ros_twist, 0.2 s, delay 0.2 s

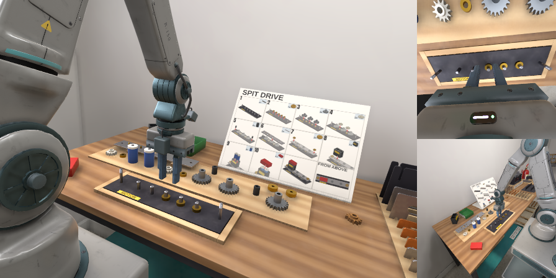R 411 2 918, 1 -1 -100, 0 -100 1, 30. Base. Camera -69 -311 1220, 87 38 -32, 43 -90 9

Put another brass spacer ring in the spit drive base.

twist: {linear: {x: 0.227, y: 0.056, z: -0.002}, angular: {x: 0.00, y: 0.00, z: 0.00}}
gripper: {position: 0.033}
cmd_vel: {linear: {x: 0.000, y: 0.000}, angular: {z: 0.00}}
